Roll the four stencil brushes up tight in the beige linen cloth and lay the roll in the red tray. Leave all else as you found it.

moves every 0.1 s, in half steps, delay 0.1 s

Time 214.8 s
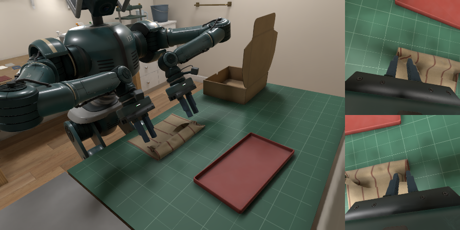C529 R475603397536588469434500425025e417546351 L511603435536588468433500425026e547540500

R440496545532500536500 L440496551533500538500
R430504555533500540500 L428504561535500539500
R434514551533500538500 L433512558533500538500
R447520541527500532500e493512499 L446518548527500532500
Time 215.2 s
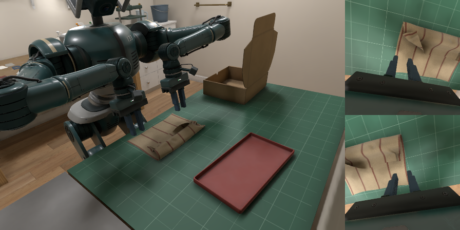C529 R461602407508599494434501425026e413545350 L497602447508599492434499425026e547539502

R468526525516500518500e499514499 L467526529517500519500e501518499
R486528512 L483528514
R496520504 L494520503
R499514501 L499514501
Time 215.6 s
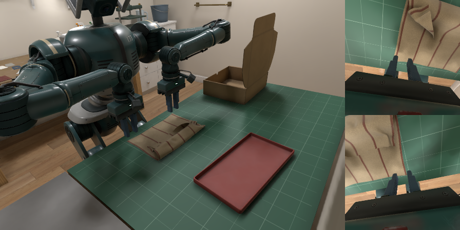C529 R456607411501600501433501425026e413547350 L492607451499600500434499425026e548542502

L500504500
hold
hold
hold
L536488480
